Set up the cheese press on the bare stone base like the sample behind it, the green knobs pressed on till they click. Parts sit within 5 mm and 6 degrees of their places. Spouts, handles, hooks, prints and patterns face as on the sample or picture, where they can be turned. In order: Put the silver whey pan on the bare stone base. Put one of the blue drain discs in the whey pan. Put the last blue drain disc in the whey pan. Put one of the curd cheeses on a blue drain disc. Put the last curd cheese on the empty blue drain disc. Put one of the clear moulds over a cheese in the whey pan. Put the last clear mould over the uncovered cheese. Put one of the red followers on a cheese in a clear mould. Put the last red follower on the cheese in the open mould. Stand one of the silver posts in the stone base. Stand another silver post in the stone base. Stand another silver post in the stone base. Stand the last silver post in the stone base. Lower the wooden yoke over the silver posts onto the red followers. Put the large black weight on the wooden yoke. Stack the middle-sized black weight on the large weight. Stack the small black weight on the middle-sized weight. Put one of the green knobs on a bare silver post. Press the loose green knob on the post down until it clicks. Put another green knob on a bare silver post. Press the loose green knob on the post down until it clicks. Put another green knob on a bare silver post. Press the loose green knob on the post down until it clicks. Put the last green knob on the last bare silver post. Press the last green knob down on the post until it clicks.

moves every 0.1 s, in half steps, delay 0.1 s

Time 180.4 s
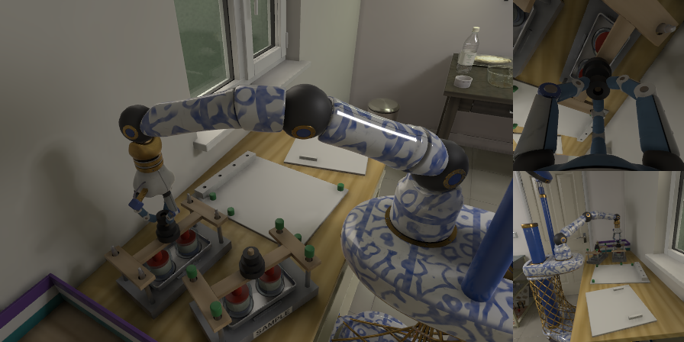C535 R439634401496600503421495561029t500478646i519510646m480511646e521563388

R502512500
hold
hold
Rt500510496i490492495m511491495
R500500500500502500500t500504499i496497499m504497499
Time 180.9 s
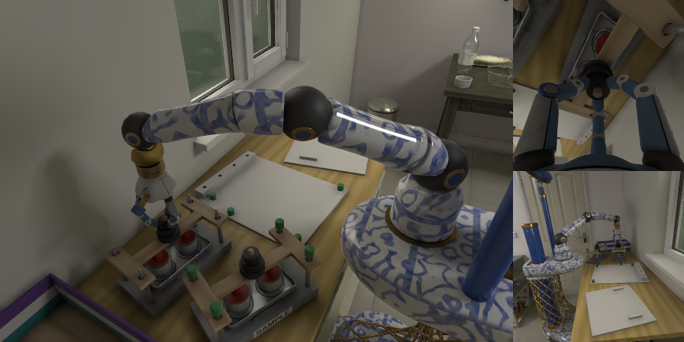C535 R439637401496600503421495561029t500478646i519510646m480511646e521564388

Rt500499500i501500500m499500500
Rt500499500i501501500m499501500
Rt500498500i502501500m499501500
R500498500500502500500t500498500i502501500m498501500
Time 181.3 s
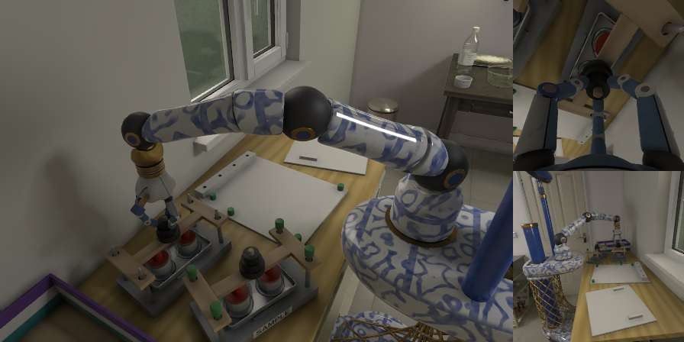C535 R439637401496600503421495561033t500476647i521511646m479513647e521564388

R500480500500500500500t500496500i504502500m496502500
R500464502500498500500i503501500
R500474502500498500500i502501500m498501500
Ri501501500
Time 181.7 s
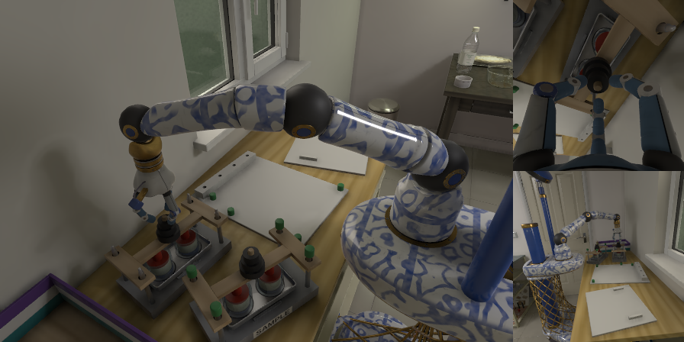C535 R439632402496600503421495561040t500472647i524513646m475514647e521563389

hold
hold
R503490514t500503500i497499500m503498500
R507486531500500502500t500503499i497499499m503498499
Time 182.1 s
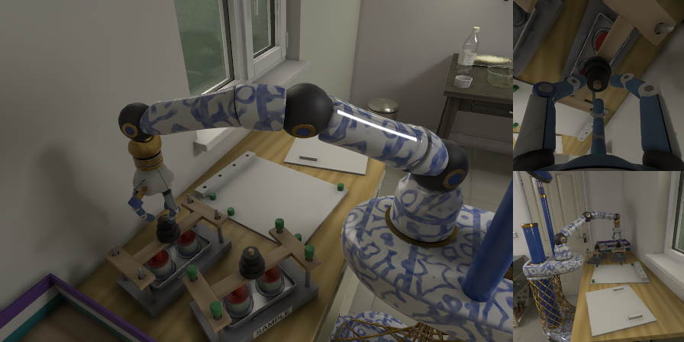C535 R439632402496600503421495561041t500472647i525514646m475514647e521563389

R513494557503498503500t500507498i492496497m509495497e512478508
R518506578503498505500t500501500i500501500m501500500
R520516590503498505500t500504499i495497499m505497498
R524522595503498505500t500499501i502501502m498501501
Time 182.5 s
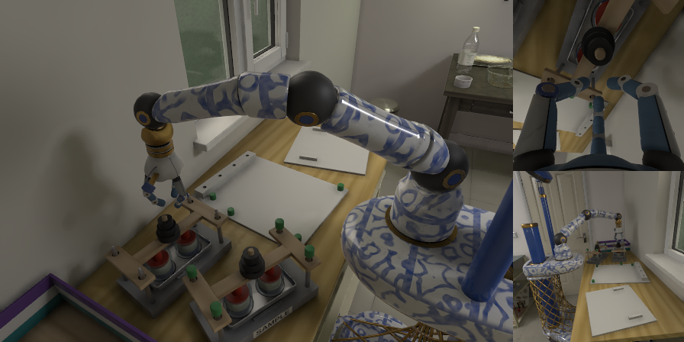C535 R442632416493600505420492560030t500476646i520512645m481512646e523558391

R524526595503498505500t500503499i497498499m504498499
R524530595505498505500t500498501i502501501m498501501
R522532596505498505500m498501501
R523534593503498505500t500498501
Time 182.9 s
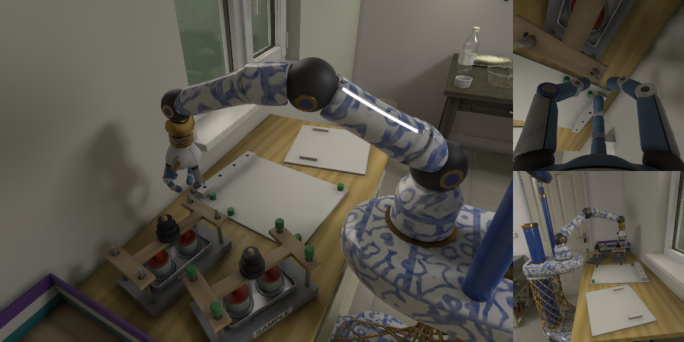C535 R447638437489599508420487558029t500477646i520511646m481511645e525555399

R523538591503498505500
R520544588505498505500e492516537
R519552584505500505500e490522537
R520560578503500503500e489526541
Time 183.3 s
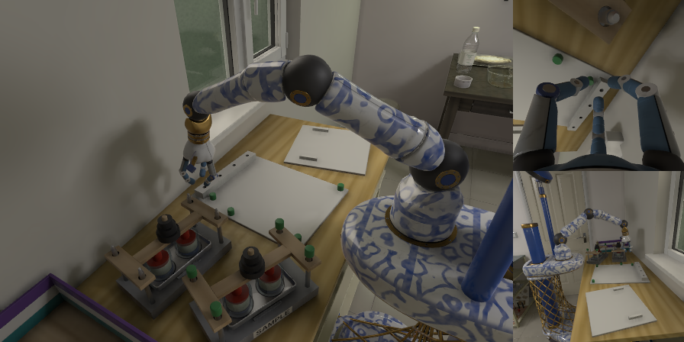C535 R451647457485598510419482557032t500476647i521512646m479512646e524556408

R517568566503498503500
R512574551503498503500
R507564529
R505546511500500502500
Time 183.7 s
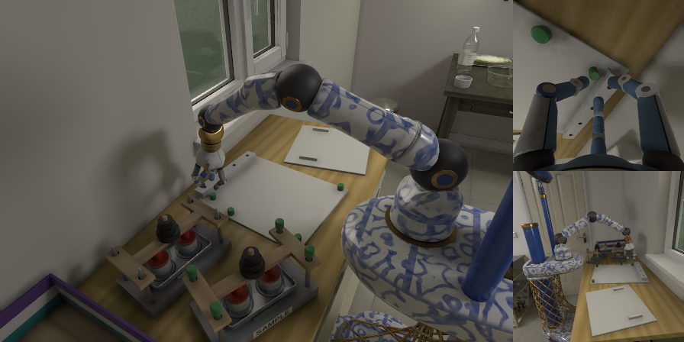C535 R455663471484598512419480556032t500476647i521512646m479512646e522563417

R502524502
hold
hold
hold
hold
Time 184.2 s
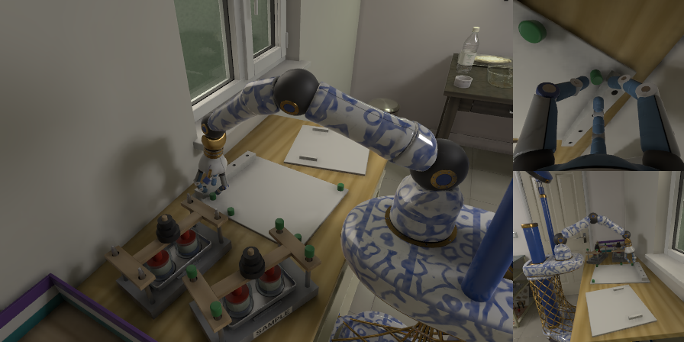C535 R455667471483598512420479556032t500476647i521512646m479512646e520566419

R498512500
R496526501
R496532501
R500528500
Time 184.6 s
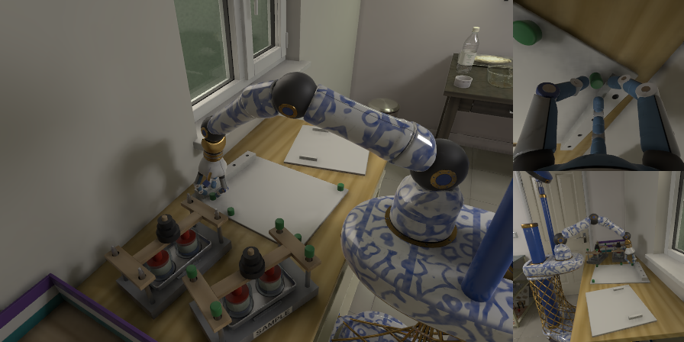C535 R454671472483598512419479556032t500476647i521512646m479512646e520568420

R500516498
hold
R502500500
hold
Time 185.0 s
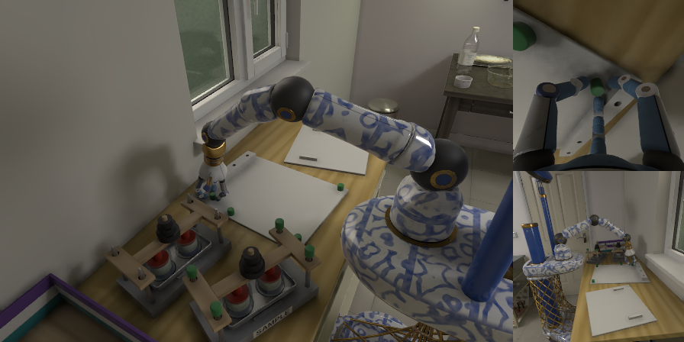C535 R454674471483598512420479556032t500476647i521512646m479512646e519571421

Rt500503500i498499500m502499500
Rt500505500i496498500m504498500
Rt500505500
Rt500505500i496498500m504498500
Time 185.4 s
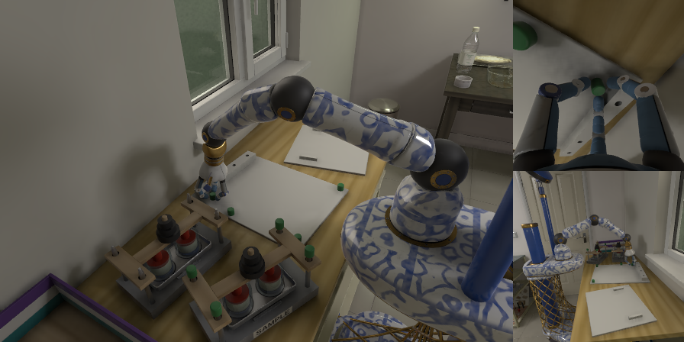C535 R454674471483598512420479556027t500479647i519511646m481511646e519570421

Rt500505500i496498500m504498500
Rt500505500i496498500m504498500
Rt500505500i496498500m504497500
Rt500502499i497498499m503498499
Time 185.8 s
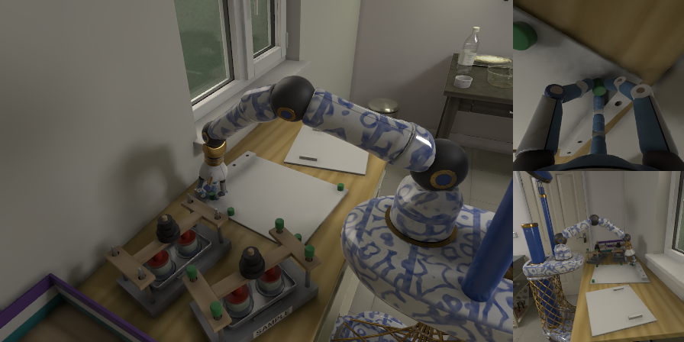C535 R454674471483598512420479556019t500484647i516510647m484510647e519570421

Rt500505497i493496496m507495496
Rt500508495i489493493m511493493
hold
Ri490494495
Rm510495495
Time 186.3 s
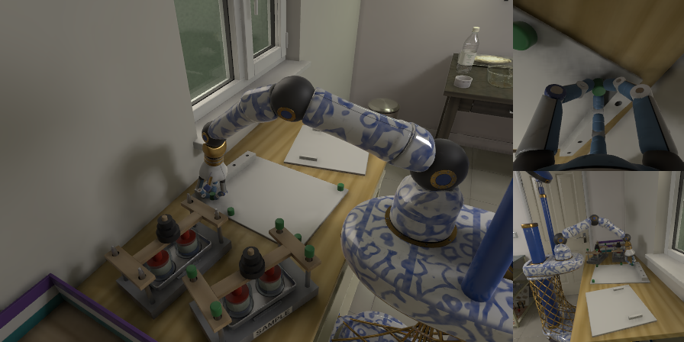C535 R454674471483598512420479556017t500484646i514508646m485508646e519570421

hold
Ri491495495
R500496500
R500480498
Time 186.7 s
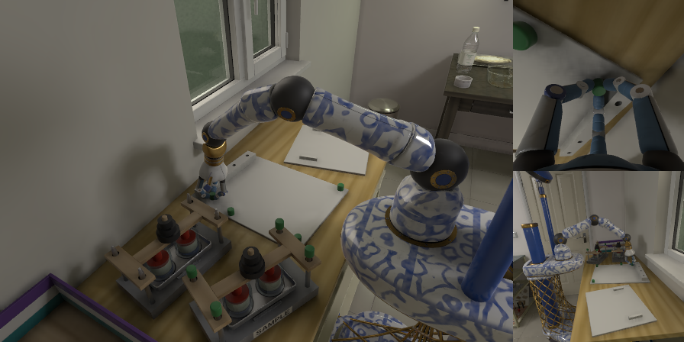C535 R454674471483598512420479556017t500484646i515508646m486509646e519570421

R499460494
R492438483
R485424469500502500500
R479420453500502498500
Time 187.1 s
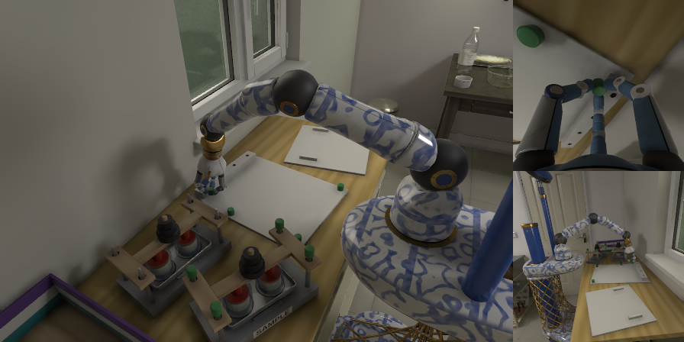C535 R454666470483598512420479556017t500484646i515508646m486509646e521566418

R474424440
R468432433500502498500
R466438430497504497500
R464442424e497500458
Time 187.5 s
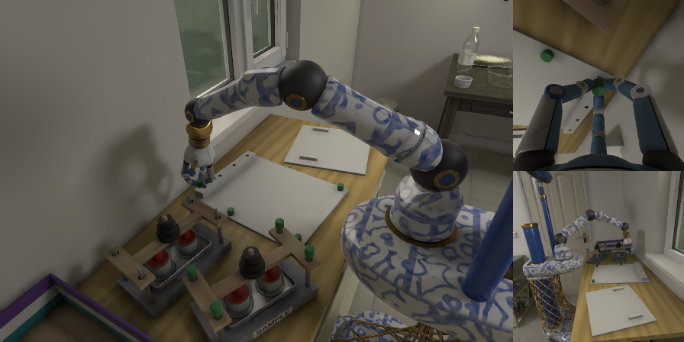C535 R448649457484598512420480557017t500484646i515508646m486509646e523559410

R466448422500502498500
R465450420500502498500
R464452422497502497500
R465460426
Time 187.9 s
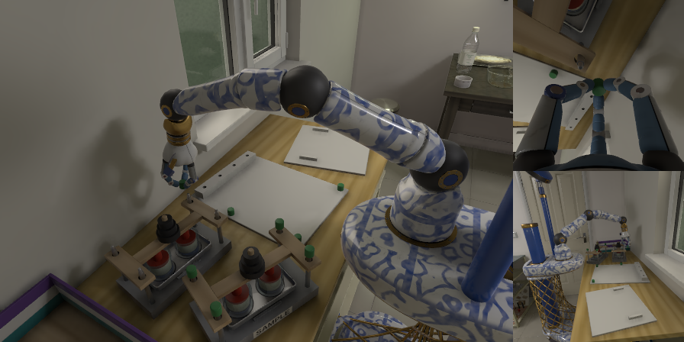C535 R440637440486598511421482558017t500484646i515508646m486509646e522559401

R468470429500502498500
R475486446
R482504465
R492508483498500500500
